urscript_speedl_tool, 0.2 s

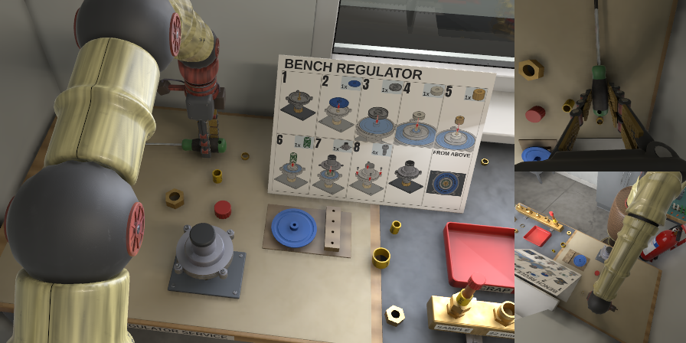R -108 914 793, 0 100 1, 8 -1 100, 32. Camera 950, 0 79 61, 100 -1 0

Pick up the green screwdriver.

speedl(in_tool([-0.063, -0.105, -0.111, 0.01, -0.25, 0.04]), a=5)
rq_move(203)
